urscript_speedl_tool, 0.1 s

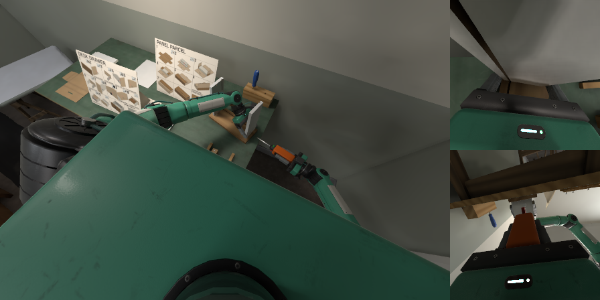R 291 724 322, -76 6 65, -65 -1 -76, 42. L 143 728 465, 50 76 -42, -64 0 -77, 90. Base. Head 28 65. Camera 774, 0 91 42, 100 0 0

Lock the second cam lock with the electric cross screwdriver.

speedl(in_tool([0.005, -0.013, 0.075, 0.00, 0.00, 0.00]), a=5) # right
rq_move(180) # right
speedl(in_tool([-0.008, -0.004, 0.006, 0.00, 0.00, 0.00]), a=5) # left
rq_move(70) # left
set_base([0.000, 0.000, 0.00])
set_head([0.00, 0.00])
